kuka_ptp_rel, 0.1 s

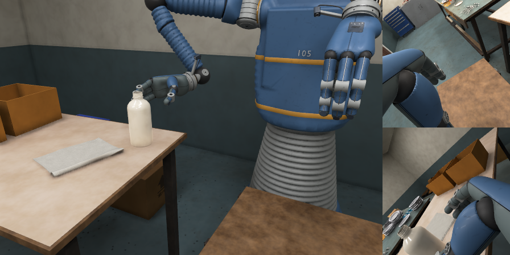R joints 116 58 0 138 -24 98 47, 552 -500 894, 93 25 -26, 25 -97 0, 110, tips 26 7 198, 37 143 200, 7 143 200, -22 144 194. L joints 142 29 39 129 70 49 -78, 584 156 988, 0 0 -100, -100 0 0, 154, tips 26 17 196, 37 -167 198, 7 -168 200, -22 -169 194. Torso joints 220. Camera 1422 198 1209, -80 -47 -37, -50 86 -2

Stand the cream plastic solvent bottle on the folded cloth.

R: PTP_REL {A1 -1.07, A2 -1.19, A3 2.50, A4 -1.52, A5 1.94, A6 -0.89, A7 -0.03}
